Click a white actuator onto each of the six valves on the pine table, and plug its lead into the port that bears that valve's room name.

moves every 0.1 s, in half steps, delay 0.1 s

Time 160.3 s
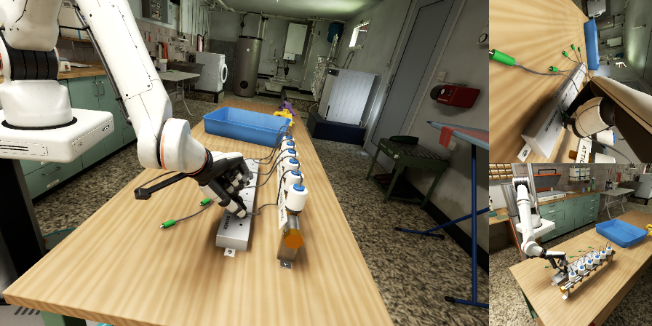C525 R511591378564577502497500600000t522554677i522582679m509562591r486558581l469558573e415461381

R499494501t500507498m500501501r500501500
R499498501m500500502r500501501l501499502
hold
R496496498500498500500
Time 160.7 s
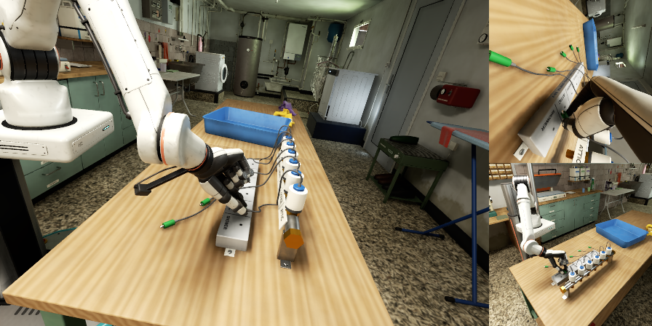C525 R511589378564577502497500600000t522553677i522582679m509564591r486560581l469559574e415460382

R491494487499490501500
R483494472499482501500
R474492456499474501500t500509498r500500501
R468492449498466504500t501510497i502490497r499500500
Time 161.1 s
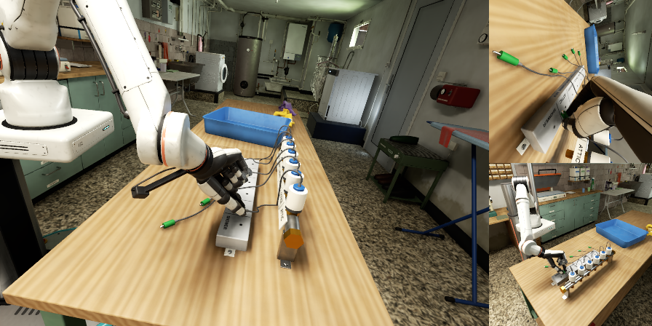C525 R508588374563577507488501599000t522553677i522582679m509564592r486560581l469558574e415463378

R465490443497462505500t501511497i502489497m500500499r500501499l500501499
R465492443497462505500t501512496i502488496m500500498r500501498
R465494443497464505500t501513496i502486496r500501498l500501498
R465496443497462505500t501514495i502485495
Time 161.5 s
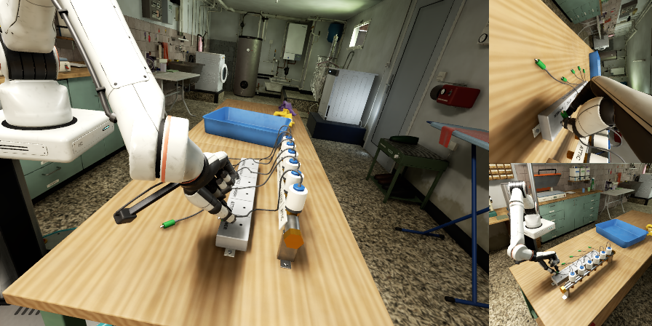C525 R501586364558578521464502593000t522554677i523582679m509564591r486561581l469559573e416468372

R466500444497462505500
R466504444495462507500
R466508444495462507500t501513496m500500499r500500499
R466512447497462505500
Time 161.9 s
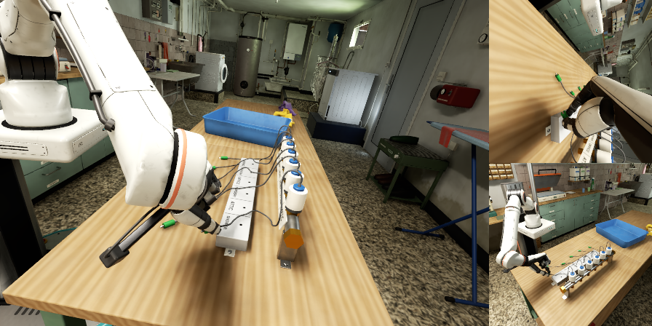C525 R493586352548581535439502579000t522554676i522582679m510564590r486561580l469560572e418479365

R466514447497462505500
R468514449497464505500
R470522454497466505500
R475532463496472504500
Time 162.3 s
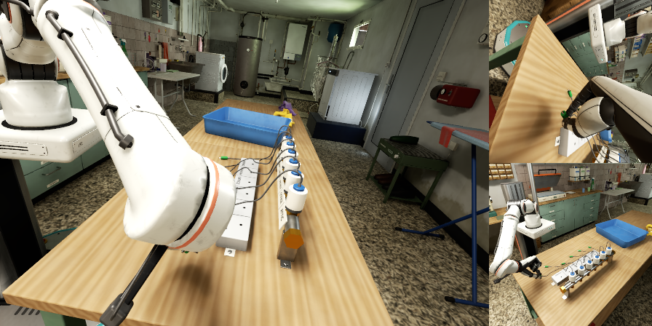C525 R485589341534583545419501559000t522554677i522582679m510564589r486561579l469559572e421494360

R484536479497482503500
R493536493
R499534499t501512496i502488496
R500528500t500508498i501493498
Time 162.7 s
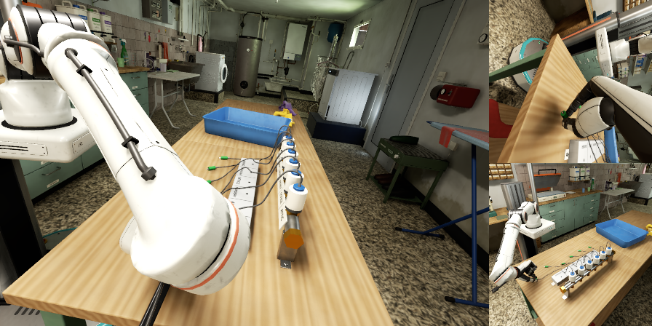C525 R481598335526584549412500547000t522554677i522582679m510564589r486561579l469559572e424509358

R499516501t500503499i500497499
Rt500499500i500501500
Rt500499500
Rt501498500i500502500
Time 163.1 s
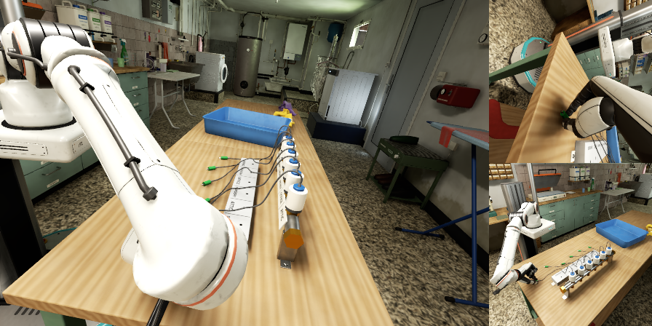C525 R481601335526584548412500547000t521552677i522583679m510564589r486561579l469559572e424510358

Rt501498500i500502500
Rt500495500i499506500m500499502r500499502l500499502
Rt500489499i499511499m500500503
Rt500492500i499512499m499498510r500497509l501497507
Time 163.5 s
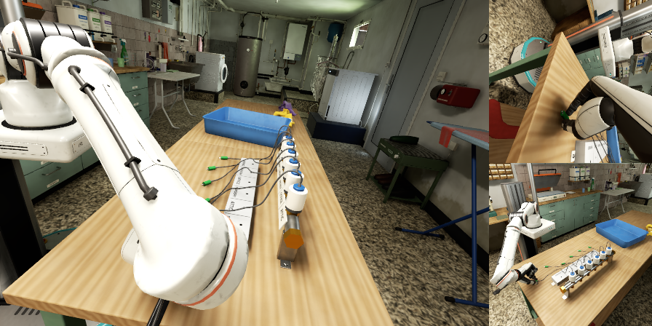C525 R482601335526584548412500547005t522548677i522585678m510563590r486560580l468559573e424511358

Ri499509499m499499506r500498506l501499504
R499496501499500501500m500497507l501498507
R500484503490500504500t500501500i500503500m500500508r500499507l501499507
R501472507480500510500t501506498i501495499m500501506r500499505l501499504
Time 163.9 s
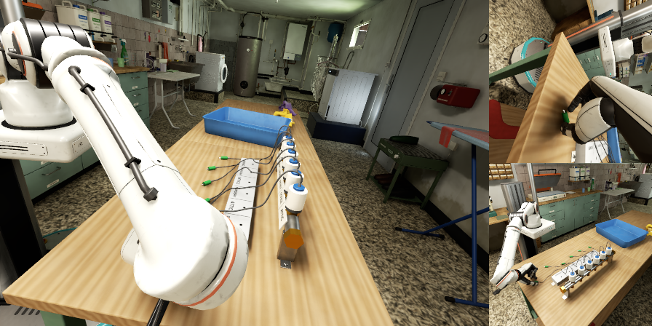C525 R481601335525584548412500547016t521542677i521596677m509561598r486558587l469557579e424511358

R505466514469500517500t501511497i502489498m500502498r500501499l501501498
R506472519463500519500t500498501i500501501m500501502r500500502l501500501
R507478520459500520500t499495502i499501502
R507482520459500523500i499504501l500499503
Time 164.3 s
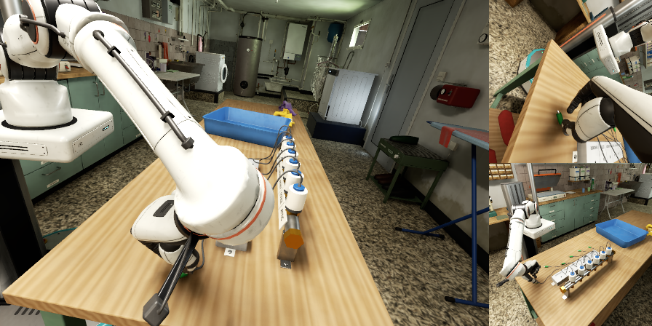C525 R482596337514596526412501547010t522546676i522593677m509562603r486557592l470556583e428493368

R509488522459500523500t500503499i500495499m499500500r499500500l500500499
R510490523458500524500t500499500i500497500m499500500r499500500l500500501
R510490523458500524500l500500501
R510492523458500522500m500500501r500500501l500500501
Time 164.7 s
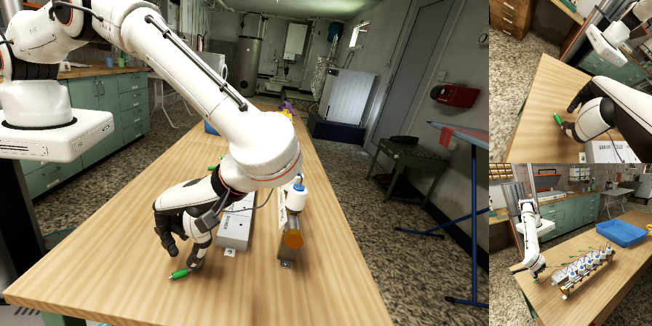C525 R483594339497600494412500547011t522544676i522591678m508562605r485557593l470556584e434491379

R509494522461500519500
R508496517465500518500
R506496513474500515500
R504498510481500512500i499500500
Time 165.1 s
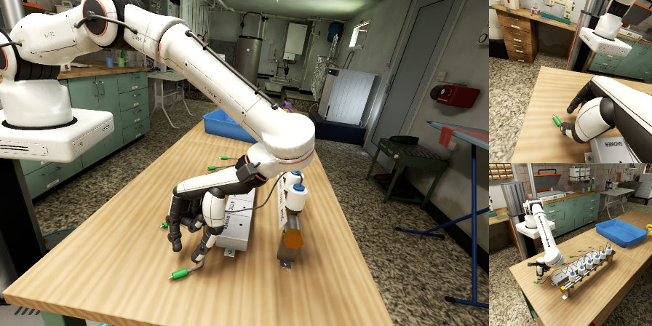C525 R485592342483593467411500547013t521542677i522591678m509562605r486557594l469555585e439496387

R500498506
Ri500499500
Ri500499500
Rm499500500
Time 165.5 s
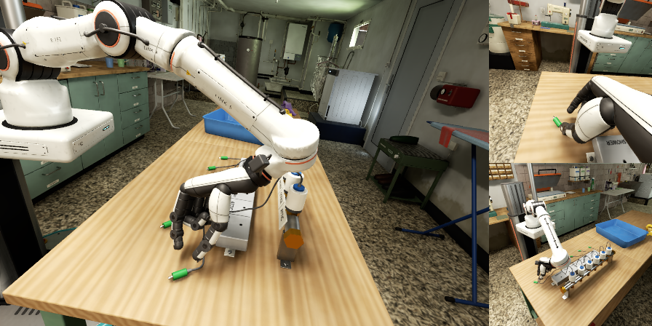C525 R485592342480590461411500546013t521542677i522591678m509562605r486557594l469555585e440497388

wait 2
Rt500498500i500503500
Rt500486502i500516502
Rt500471503i500529503m499500500
Rt500455500i501544500
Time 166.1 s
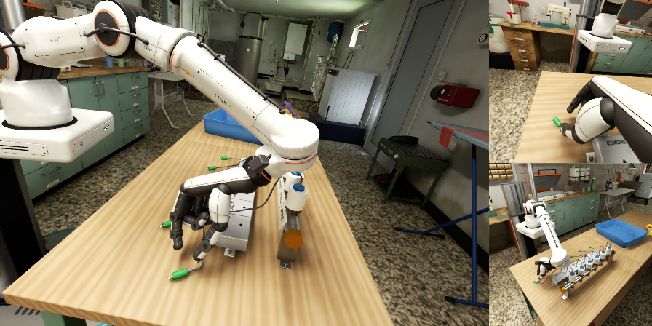C525 R485592342480590462411500546019t521538677i522595679m508562606r486557594l469555585e440497388

Rt500457496i501539496
Ri500525495
Rt500487497i500511497
Rm501500500
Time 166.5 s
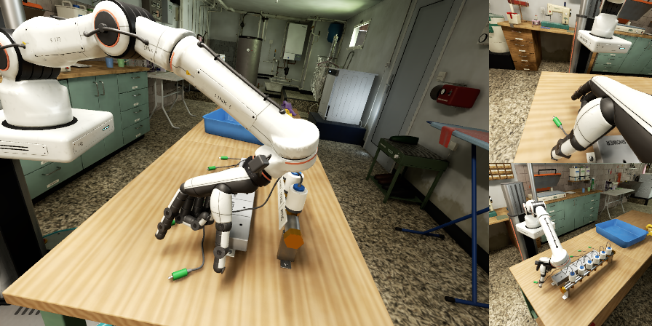C525 R485592342480590462411500546093t521488676i523644678m507562605r486557594l469555585e440497388

hold
Ri499500500
R497496500t500506501i498495501m501500500
R497492500t500511502i498490502
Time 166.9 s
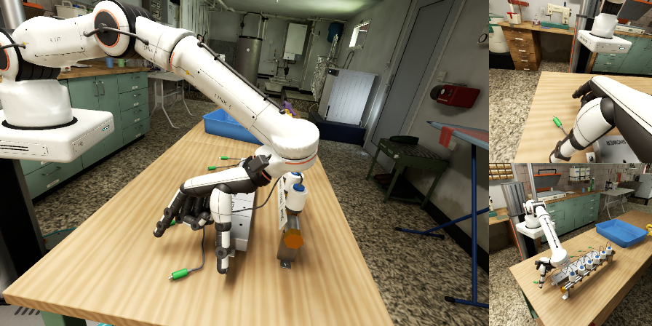C525 R485592342480590462411500546099t521484675i522648676m508562605r486557594l469555585e440497388

R499492501t500513501i499490501
Rt500513500i500489500
R499498501t500510500i500489500
Rt500511500i500489500
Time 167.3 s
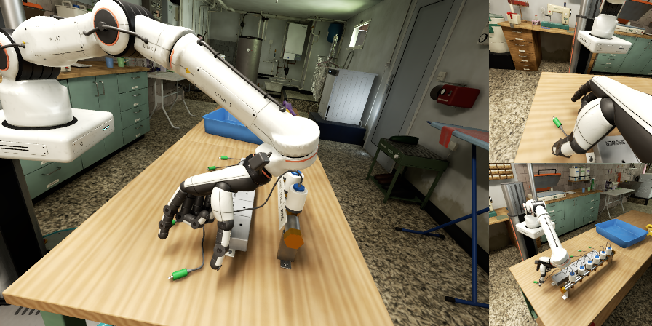C525 R485591342480590462411500546075t521501677i521633678m509562605r486557594l469555585e439496388

Rt500513500i500488500
Rt500511500i500489500
Rt500510500i500489498
Rt500509496i500488490
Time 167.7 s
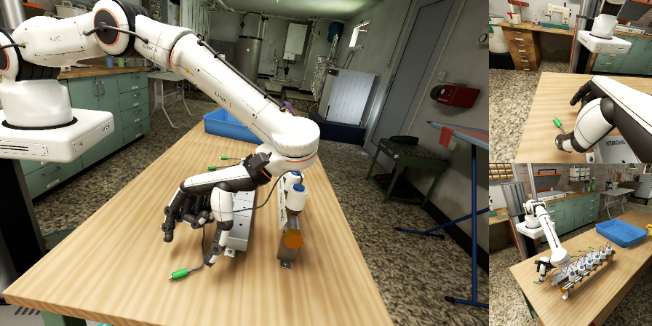C525 R485591342480590462411500546054t521515677i521618678m509562605r486557594l469555585e439497388

R496498501t500509490i501488484
R491498502t501510484i503489482 B503499500
R486498502i503490488 B506499500
R480498502t501504491i502490495 B509498500
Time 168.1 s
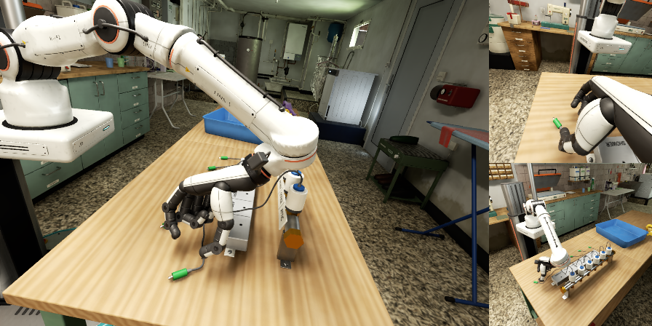C525 R485591342480590462411500546030t522529662i524599657m509562605r486557594l469555585e440494388

R476498503t501507493i500497499 B511498500
R473496503t501508496 B513498500
R473498503t500502499i500498499m500500499r500500499l501500499 B513498500
R474498504t500496500i500499500m500500501r500501500l501500500 B512498500
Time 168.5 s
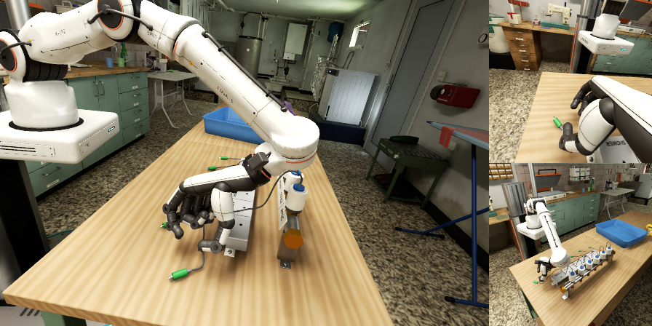C525 R485591342480590461411500546021t523536656i524596656m509562605r486557594l469555585e442489388

R477498504t500501498i500497500m500500501 B510498500
R484496503t500502498i500498500 B508498500
R489498502t501504498i501495499m500500498r500500498l500500499
R494498500t501505500i500499500m500500499r500499500l500500499
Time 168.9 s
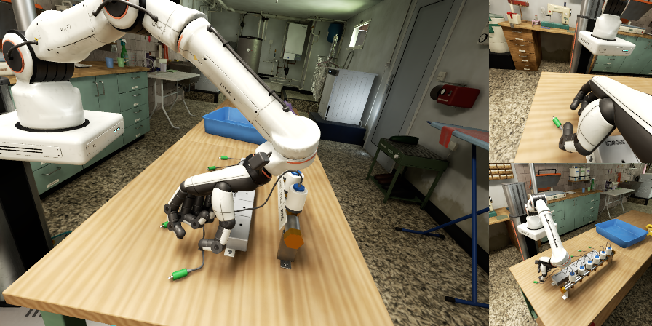C525 R485591342480590461411500546020t523536654i524593656m509562606r486557594l470556585e445485388

Rt500503500i500498500r500500499
Rt500501501i499501501m500500501r500500501l500500501
Rt500499500i500499500
Rt501502500i500501500
Rl501500500
Rt500502500
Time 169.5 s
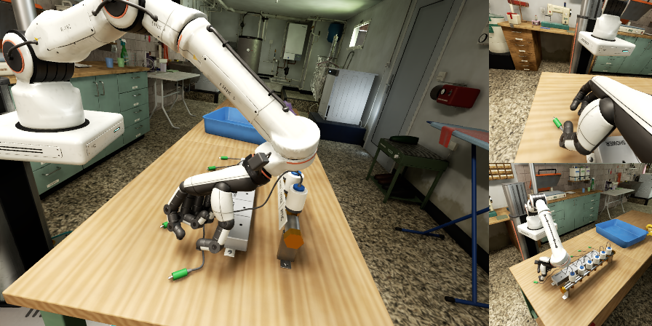C525 R485591342480590462411500546016t524540655i524592656m509561605r486557594l469556585e445484388

hold
hold
R497504497501508499500
R498510491501516499500
R498516486501524499500
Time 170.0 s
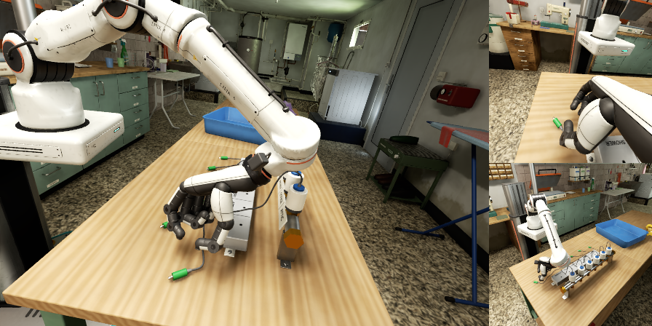C525 R485592342478590463413500550015t524541655i524593656m509561605r486557594l470556585e445487386

R498518486503528497500
R498520483503530497500
R498522483502532496500
R495526483502528496500
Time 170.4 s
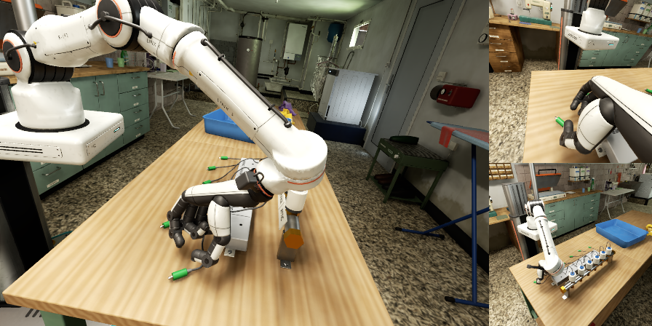C525 R485596339473591469424500565015t524541655i524593656m509561605r486557594l470556585e446494380

R497526484503524497500
R498528489503516497500
R498528491500506497500
R496526496
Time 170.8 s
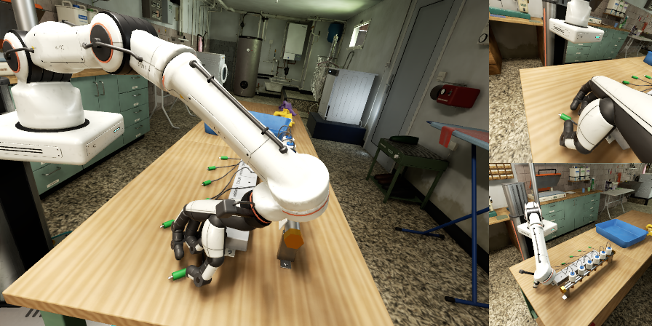C525 R484602336469592476438499578015t524541655i524593656m509561605r486557594l470556585e445504374

R496522496
R497512497
hold
hold
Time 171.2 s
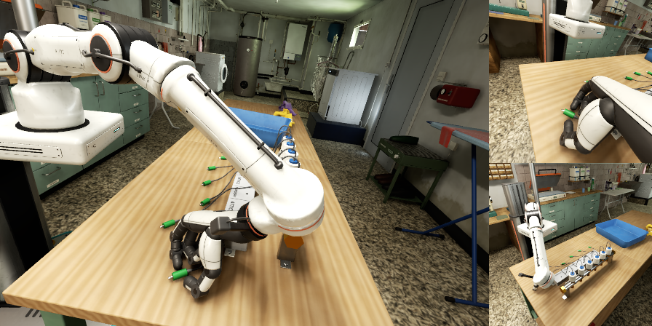C525 R484607335469592476438500578015t524541654i525592656m509561605r486557594l470556585e445507374

R499502501
hold
Rt500504501i500496501
Rt500504500
Ri500496500
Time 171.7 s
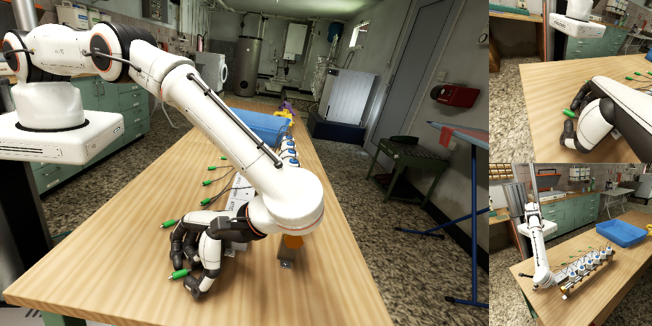C525 R484607335470592476438500578012t525543655i525591656m509561605r486557594l470556585e445507374

Rt500502500i501495500
Rt500502500
Rt500502500i501496500
Rt500503500i500496500
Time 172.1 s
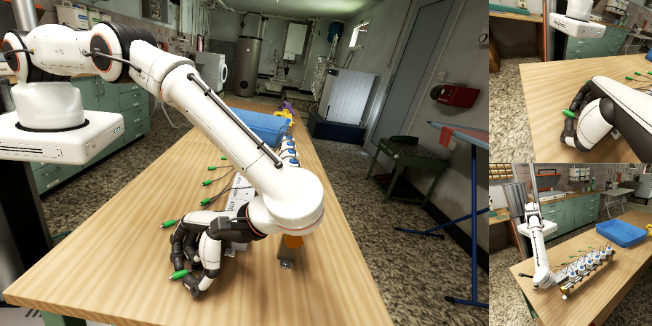C525 R484607335470592475438500578006t525546654i526585656m509561605r486557594l470556585e445507374

Ri500496501
Rt499503501i500496501
Rt499503500i499500500
Ri500497499m500500499r500500499l500500499
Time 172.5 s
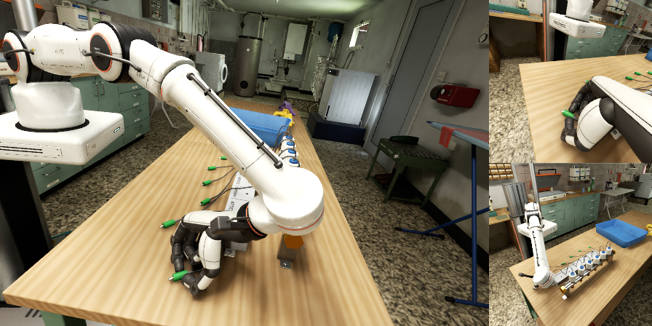C525 R484607335470592475438500578002t525549655i526582657m509561605r486557594l470556585e445507374

Rt500506498i501493497m500500496r500500496l500500496
Rt501508497i502490496m500499495l501500496
Rt501508497m500500495r500500496l501501496
Rt501509497m500500495r500500496l501501496
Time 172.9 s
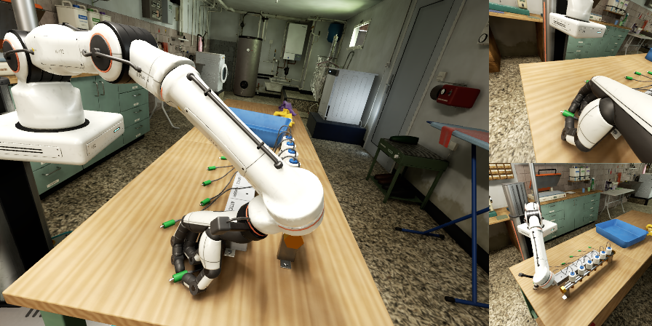C525 R484607335470592475438500578000t525550654i526580656m509561601r486557590l470556581e445507374

Ri501492496m500500495r500500496
Rm500500496r500501496l501501497
Rm500500496r500501496l500501497
Rm500500496r500501496l500501497
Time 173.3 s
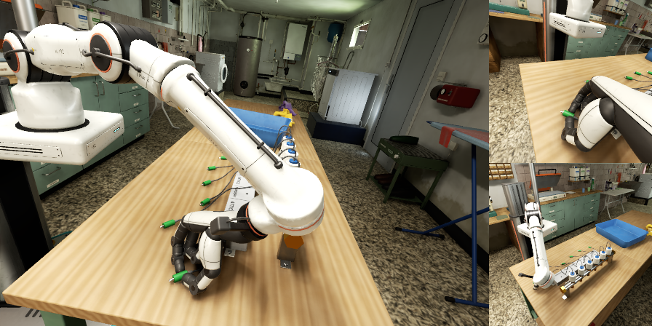C525 R484607335470592475438500578000t525550654i526580656m509561595r486557585l470557577e445507374

R497498503
R497494503m500501497r499501497l500501497
R497486503t501507497m500502498r499502498
R499478501t501505498i501495498m500502498r500502498l500501498
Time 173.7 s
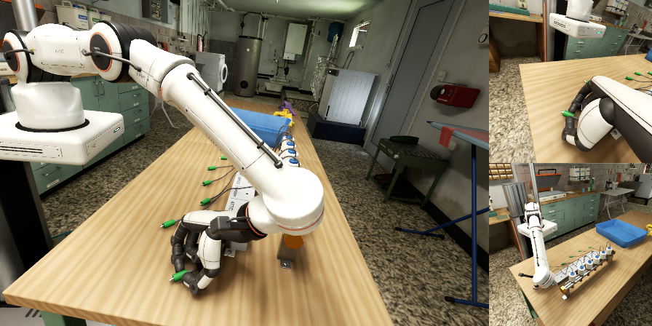C525 R484606335470592476438500578000t524550654i526580656m509562590r486558581l469559573e445506374

R499472501t501504499i501496499r500502499
R497468503r500502499
R497472503l500500501
Rm500500501r499501500
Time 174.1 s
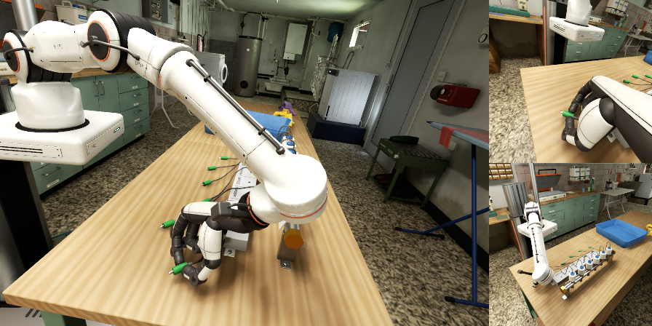C525 R484601335470592476438500578001t524550655i526580657m509563589r486561580l469559572e444503374

hold
hold
hold
hold
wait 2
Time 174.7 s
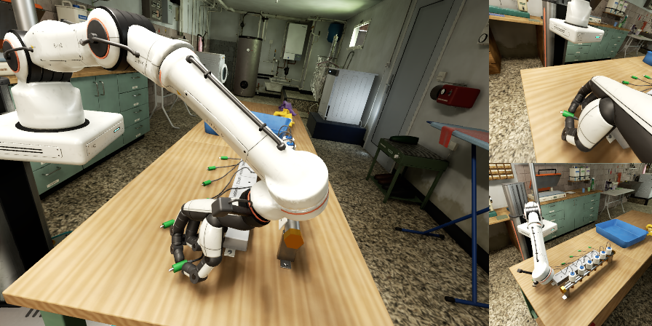C525 R484600335470592476438500578001t524550655i526580657m509563590r485561580l468559573e444502374

hold
R498486504510502491500t501506497i501493496r500500501
R498472510521504481500t501508496i501491495r501500500l501500500
R501464516531506472500t501510496r500500499
R503468524539508465500t502508497m500500499l501500499
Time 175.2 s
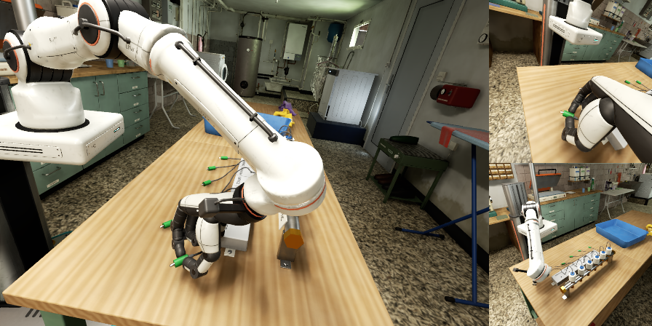C525 R484597337478596486439498579000t524550654i526580657m509563590r486561581l469559573e442497373

R505470530542508460500t502510496i502490495
R507472534541510458500t502512495i502488494
R506474537539514457500t502514494i503487493
R508478539538516455500t503515493i503485491
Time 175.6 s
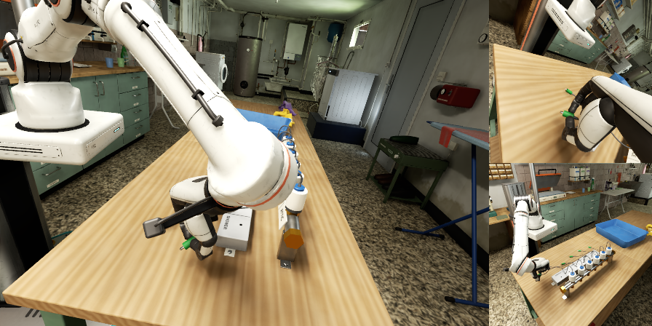C525 R488590347511598519444490582000t524551654i526579657m509563589r486561580l469559572e432482367

R509480540538518455500t503517492i503484490
R509482543535522455500t503517492i503483490
R509482546532528455500
R511482549529532458500
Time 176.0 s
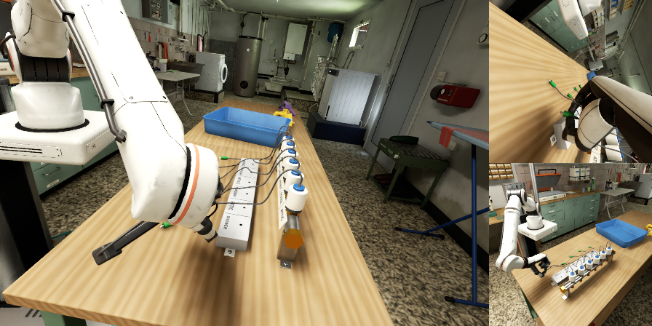C525 R493586357546581537454486588000t523551654i526579656m509563589r486561580l469559572e423473363

R513486550528534459500
R514488555524538460500
R516488560518544463500
R519486566512546465500
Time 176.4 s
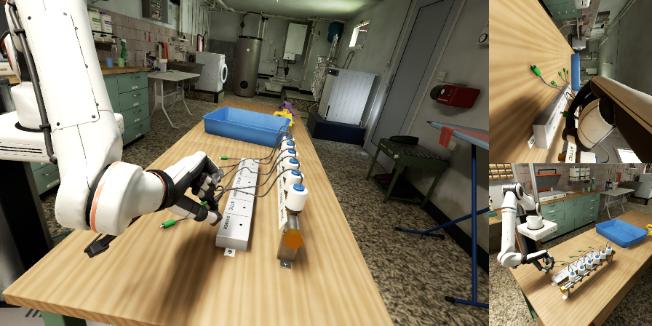C525 R497582366573560533473481594000t523551654i527579656m509563589r486561580l469559572e418468363

R523490571503546470500
R526492571494546476500
R529498568486540481500
R530504564478534487500
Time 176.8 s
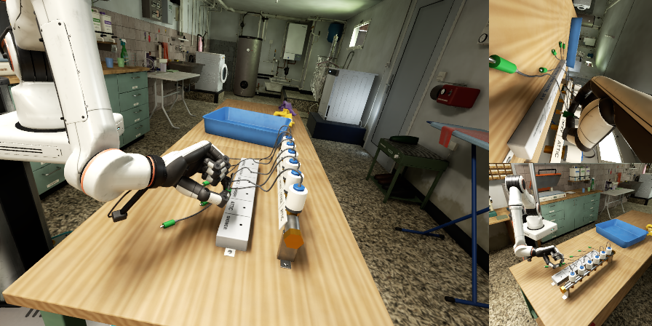C525 R504580379590544504503484599000t523551654i527579656m509563589r486561580l469559572e416459371

R532508554475528493500
R528514537478520496500
R520514520485510498500
R509506508
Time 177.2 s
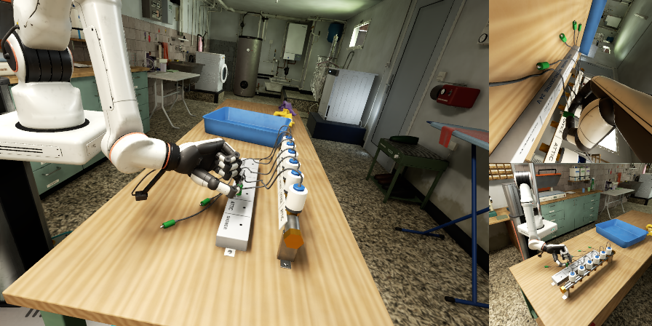C525 R512583387590537479522501598000t523551654i527579656m509563589r486561580l469559572e421455384

R501500504497500500500
Rt504516493i502484491m500501499r500501499
R499498501t504512495i502488493l500501499
Rt503507497i501493496m500501498r500501498
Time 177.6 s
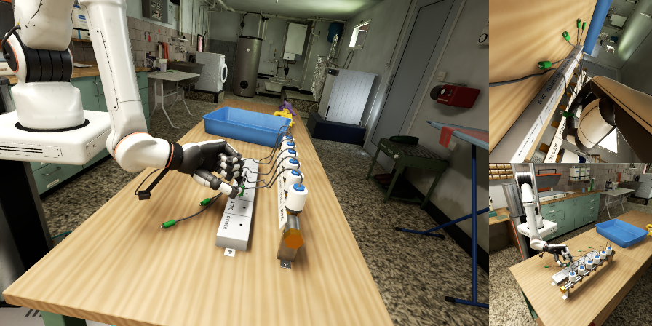C525 R512583388590537479522502598000t524551654i526579656m509564589r486561579l469560572e421455385

Rm500500499r500501499
hold
Rm500500501l501499501
R504504499503500500500
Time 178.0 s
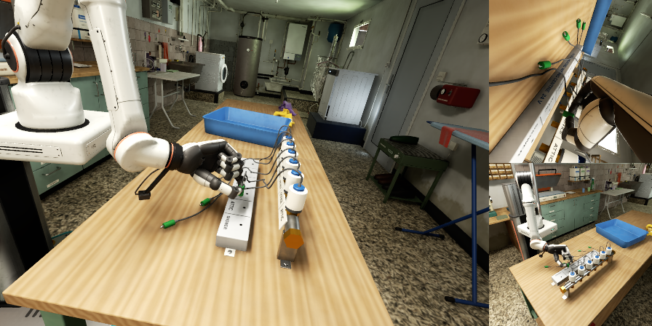C525 R512583388590537479522502598000t524550654i526580657m509564588r486562578l468560571e421455385

R516514497507500502500
R520524495508500500500
R513528496
R504524499r499499500
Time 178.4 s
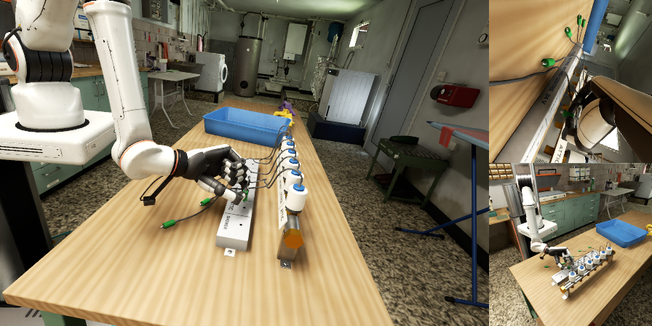C525 R515587387590539481522498598001t524550654i526580657m509565588r486562579l469559572e424458383

R500516500
R499514501t502508497
R499512501
R499510501
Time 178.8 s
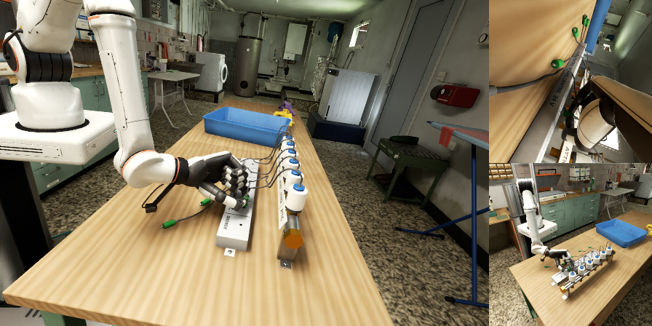C525 R516591387590538480522498598000t524550654i526580656m509565588r485561579l468559572e427463381

Rt502510496i502490495
Rt502512495i502488494
Rt503514494i503486493
Rt503515494i503485492
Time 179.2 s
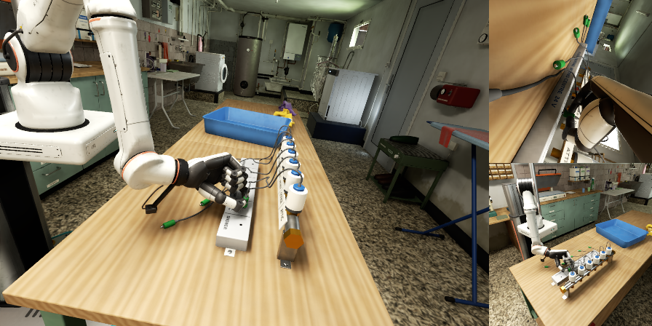C525 R516592387590538480522498598000t523551654i526580656m509565588r485561579l468559572e428463381

Rt503517493i503483491
Rt503517492i503482490
hold
Rt504517492
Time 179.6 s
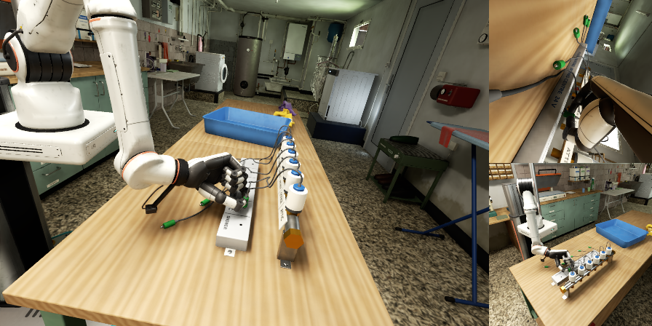C525 R516591387590539481522498598000t523552654i529580657m509565588r485561579l468559572e428463381

hold
hold
hold
hold
R495502494511500498500t504521489i501479487
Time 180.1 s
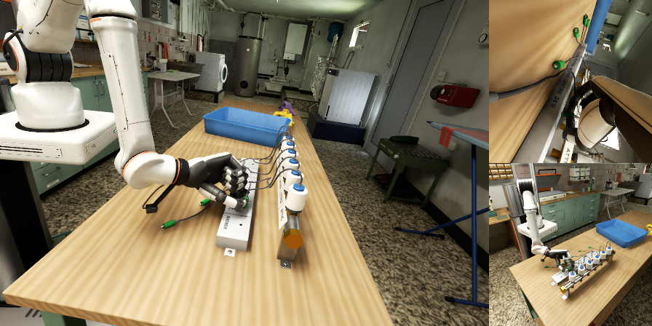C525 R516591387590539481522498597000t523552654i530580657m509565588r485561579l468559572e428463381

R495502491522500494500t504524487i501476485
R496504493517500495500t505525486i503475484
R497504497
R497506500
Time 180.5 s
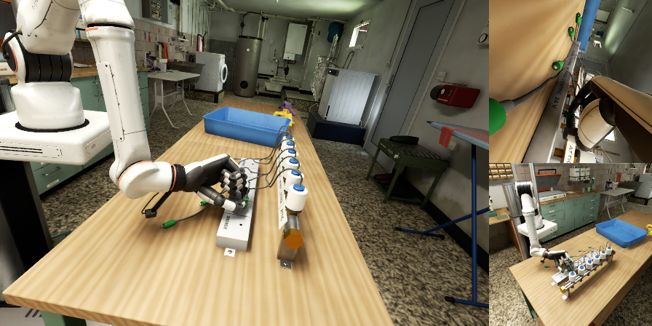C525 R515592386591538484522486597000t522552654i526579656m509565588r485561579l468559572e428466377

R497510500
R499512501
R500512500
R499512499
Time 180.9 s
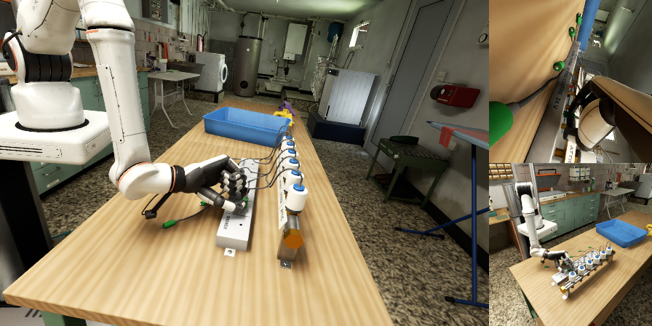C525 R515592386591538484522486596000t522552654i526579656m509565588r485561579l468559572e429467377

R499512499
hold
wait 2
R499510501496500501500t507526486i506474484
R499512501493500501500
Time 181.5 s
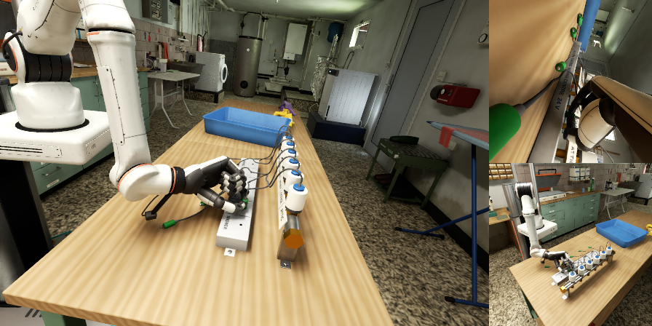C525 R515593386591538484522486597000t522552654i526580656m509565588r485561579l468559572e429468377

hold
R499514499
hold
hold
